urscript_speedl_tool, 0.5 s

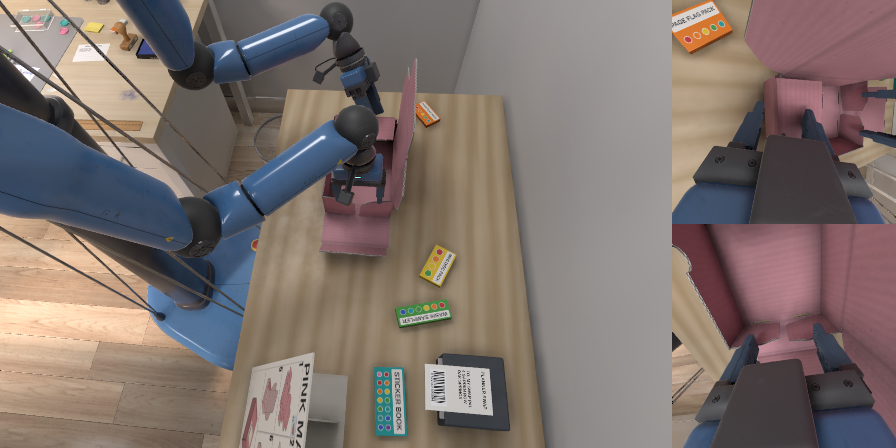R 11 765 456, 2 100 0, 100 -2 -9, 80. L 52 757 676, 37 80 -47, -29 -38 -88, 55. Base. Camera 1591, -5 89 45, 100 5 0

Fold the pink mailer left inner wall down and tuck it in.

speedl(in_tool([0.000, 0.000, 0.000, 0.00, 0.00, 0.00]), a=5) # right
rq_move(38) # right
speedl(in_tool([-0.024, 0.025, 0.046, 0.42, 0.13, 0.05]), a=5) # left
rq_move(106) # left
set_base([0.000, 0.000, 0.000])
